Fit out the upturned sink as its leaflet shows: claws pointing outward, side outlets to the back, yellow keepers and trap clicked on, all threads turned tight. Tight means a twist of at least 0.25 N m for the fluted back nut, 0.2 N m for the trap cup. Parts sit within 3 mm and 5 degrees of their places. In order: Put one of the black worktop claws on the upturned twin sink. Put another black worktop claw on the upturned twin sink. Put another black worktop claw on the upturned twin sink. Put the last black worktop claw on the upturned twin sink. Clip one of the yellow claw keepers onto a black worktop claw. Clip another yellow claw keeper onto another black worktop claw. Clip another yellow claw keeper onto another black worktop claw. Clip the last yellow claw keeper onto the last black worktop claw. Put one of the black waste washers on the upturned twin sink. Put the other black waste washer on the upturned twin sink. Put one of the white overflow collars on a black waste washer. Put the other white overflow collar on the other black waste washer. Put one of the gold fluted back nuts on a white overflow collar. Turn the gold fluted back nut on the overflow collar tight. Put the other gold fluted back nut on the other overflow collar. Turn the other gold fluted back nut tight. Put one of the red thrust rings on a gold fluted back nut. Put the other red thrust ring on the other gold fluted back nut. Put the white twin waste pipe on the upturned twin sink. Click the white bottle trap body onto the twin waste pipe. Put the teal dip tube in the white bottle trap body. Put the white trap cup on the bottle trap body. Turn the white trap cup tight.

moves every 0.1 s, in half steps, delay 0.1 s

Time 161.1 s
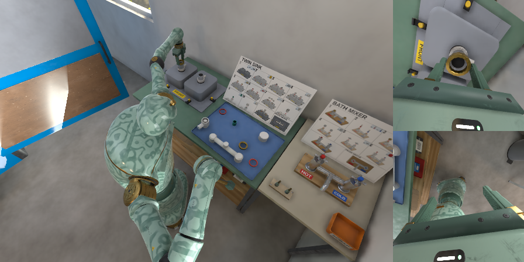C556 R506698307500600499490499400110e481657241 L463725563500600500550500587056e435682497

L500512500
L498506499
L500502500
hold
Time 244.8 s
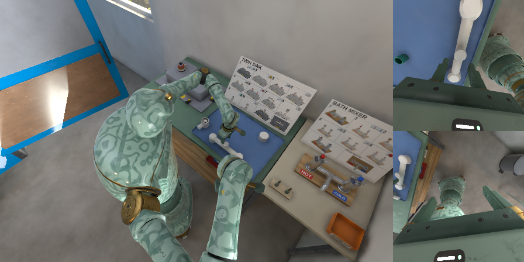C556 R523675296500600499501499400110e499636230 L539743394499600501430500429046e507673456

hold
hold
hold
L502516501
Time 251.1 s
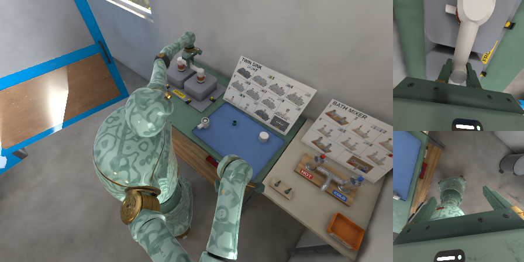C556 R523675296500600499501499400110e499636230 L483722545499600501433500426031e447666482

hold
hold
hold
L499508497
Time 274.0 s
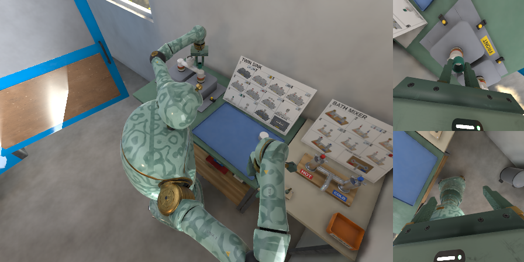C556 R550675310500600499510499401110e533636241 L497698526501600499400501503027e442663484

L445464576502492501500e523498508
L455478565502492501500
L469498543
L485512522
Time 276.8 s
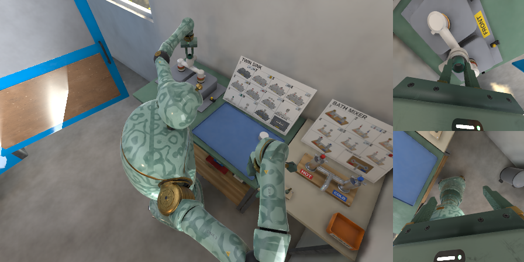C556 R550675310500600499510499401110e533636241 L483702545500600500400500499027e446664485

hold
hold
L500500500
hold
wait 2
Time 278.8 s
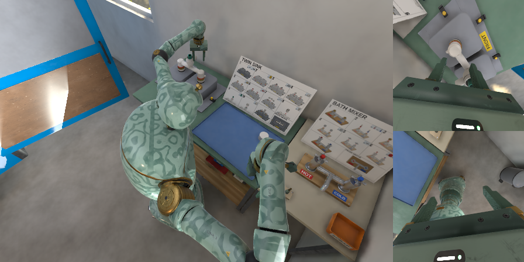C556 R551675310500600499510499401110e533636241 L503698523499600501400499499057e445662485

L583542406498500499503
L582542408
L582540408498500499503
L582542408
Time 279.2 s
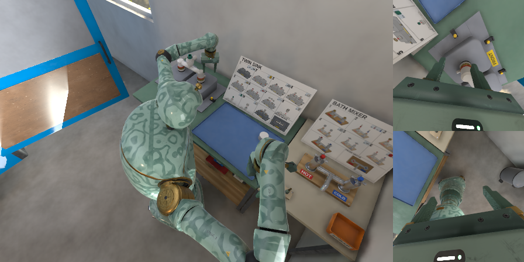C556 R551675310500600499510499401110e533636241 L521707503499600501400499498063e453663487

L580542407498500499503
L582540408
L581540410500500500503
L582542408
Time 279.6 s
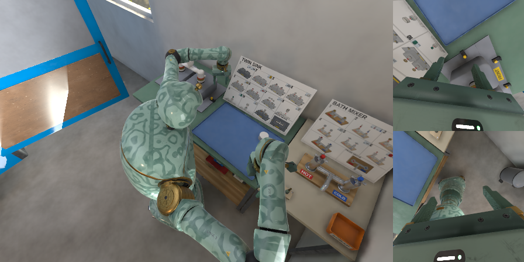C556 R550675310500600499510499401110e533636241 L539716484499600500400499498069e470665488

L581540410
L580540411
L581540410
L582540408
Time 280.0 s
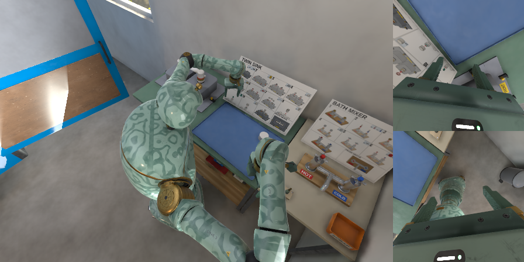C556 R550675310500600499510499401110e533636241 L554724467499600500400499498069e485669485

L582540408501502498503
L583540411e596520449
L582538412
L583538411
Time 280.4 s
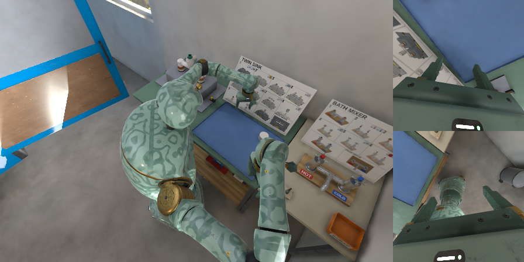C556 R551675310500600499510499401110e533636241 L572734447498600500400498499072e507674476

L580538411
L580538413
L581536416
L568532428
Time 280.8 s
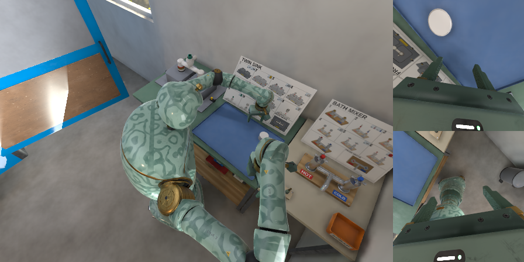C556 R551675310500600499510499401110e533636241 L591743425498600500400498499072e530681453

L555526442
L542518457
L527510475500500496500
L514504489
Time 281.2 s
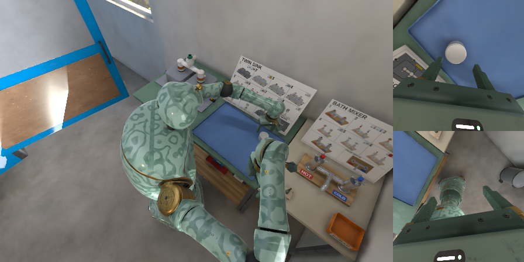C556 R551675310500600499510499401110e533636241 L602749413498600500400498499072e537683439

hold
L500500500
hold
hold
L497514501
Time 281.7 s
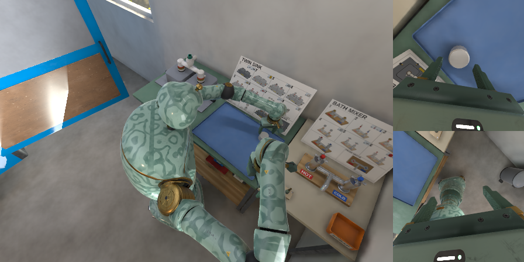C556 R551675310500600499510499401110e533636241 L603749412500600500400500498072e537684439

L497534501
L497544501
L497540501
L498530499
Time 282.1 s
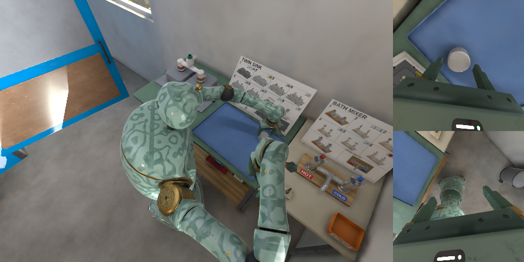C556 R551675310500600499510499401110e533636241 L603757413499600500400499498072e536688437

L500520500
hold
L498504499
L500500500500500500476
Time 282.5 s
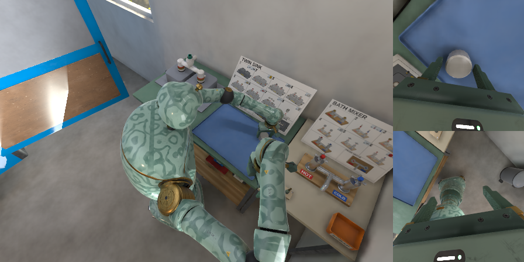C556 R551675310500600499510499401110e533636241 L603760413500600500400500499072e536689435

hold
hold
hold
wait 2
L484474506500492500500
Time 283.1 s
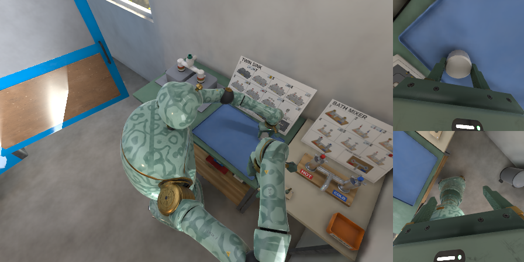C556 R551675310500600499510499401110e533636241 L603761413499600500400499499057e536689435

L464450512500480500500e481470566
L431444525500460500500
L402450536499442502500
L390454544498432504500
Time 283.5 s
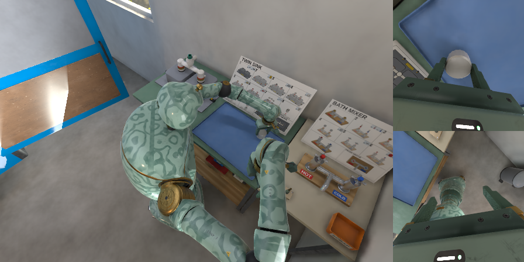C556 R551675310500600499510499401110e533636241 L593751416501600501403501477057e529683454

L391456546498432504500
L393456550498432504500
L394456553498430504500
L398456554498430504500
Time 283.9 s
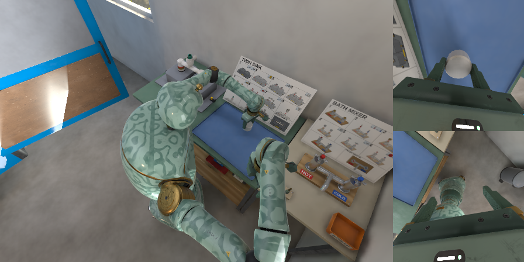C556 R551675310500600499510499401110e533636241 L571742427501600500426500433057e512675473

L403456557499432502500
L407456558501432503500
L408456561500430504500
L413456564498432504500
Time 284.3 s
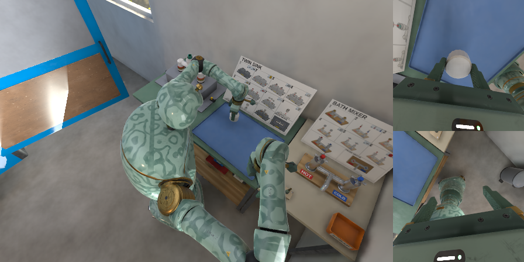C556 R551675310500600499510499401110e533636241 L553734437501600500462500407057e496670482

L414456566499430502500
L418456568501432503500
L421456571501430503500
L426456574499432502500
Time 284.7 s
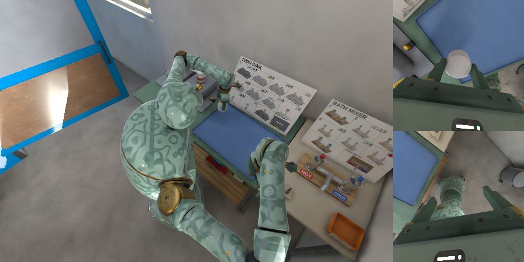C556 R550675310500600499510499401110e533636241 L533723454500600499518499402057e466666488

L427456577499432502500
L430454580499430502500
L431456583502430501500e413504480
L434456586501430503500
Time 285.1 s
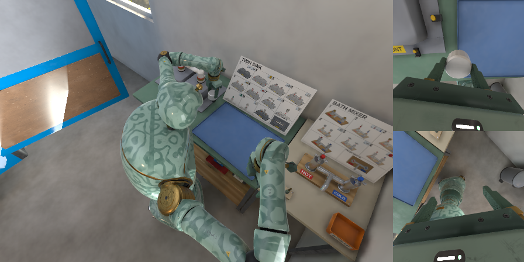C556 R550675310500600499510499401110e533636241 L518714470501600498564499423057e445665485

L439456589499430502500
L443456590501432503500
L444456593502432501500e460486482
L447456597502432501500e469486486
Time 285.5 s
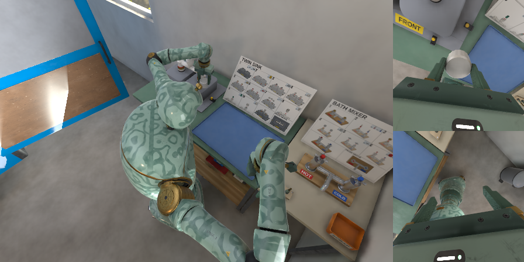C556 R551675310500600499510499401110e533636241 L505704489500600499593499464057e433663480

L450456598502432501500e484480491
L453456602502432501500e497474497
L457456603502430501500e508474502
L458456606502430501500e519474507
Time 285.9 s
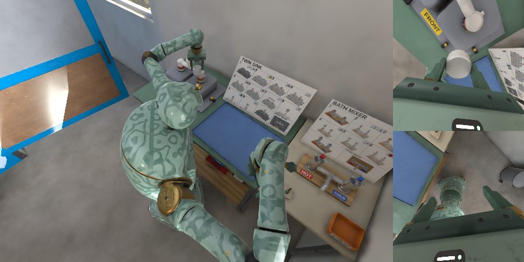C556 R550675310500600499510499401110e533636241 L495696508501600499600499508057e431660479

L459460609502432501500e534478513
L465470609502434501500e548486520
L470482603502438501500e556496521
L477500588502448501500
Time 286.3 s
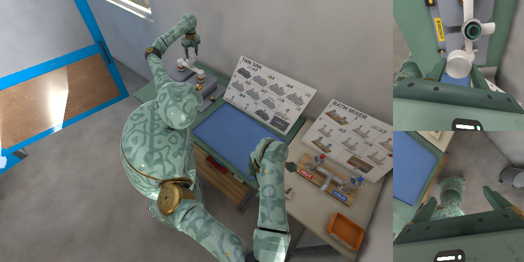C556 R550675310500600499510499401110e533636241 L486688533501600499580500560057e441655483

L482514567504460502500
L491522540504476502500
L496524514
L499516502
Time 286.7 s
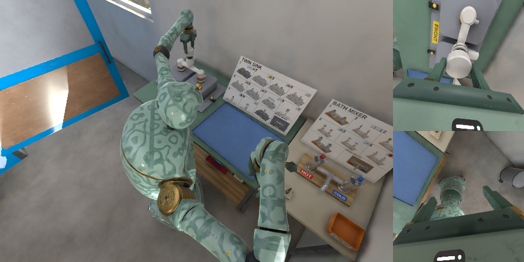C556 R551675310500600499510499401110e533636241 L483691545501600499563500578057e447657485

hold
hold
hold
L500508500
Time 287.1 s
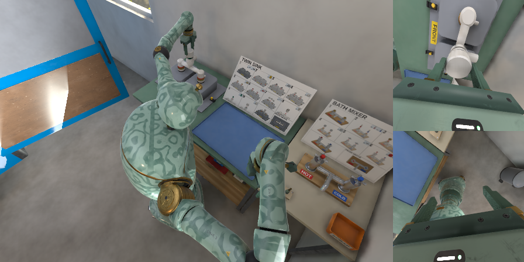C556 R551675310500600499510499401110e533636241 L483693545500600500563500578057e447657485

L499518502
L499518502
L500514500
L500514500
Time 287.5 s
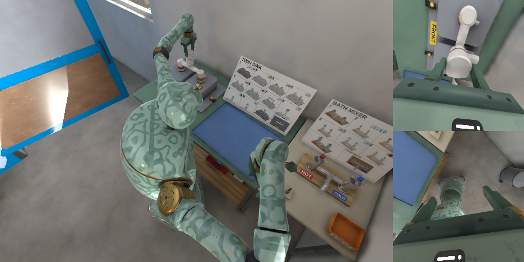C556 R551675310500600499510499401110e533636241 L483696545501600500563500578057e446657485

L498514499
L498508499501500498500
hold
hold
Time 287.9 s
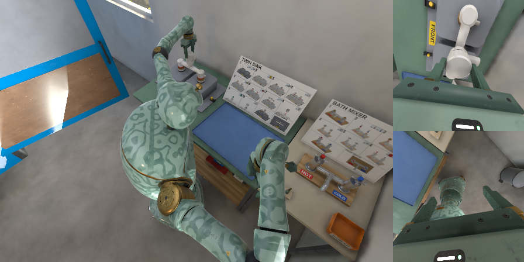C556 R550675310500600499510499401110e533636241 L483698545501600500563499578057e445657484

hold
hold
L501500498500500500508
L501504498
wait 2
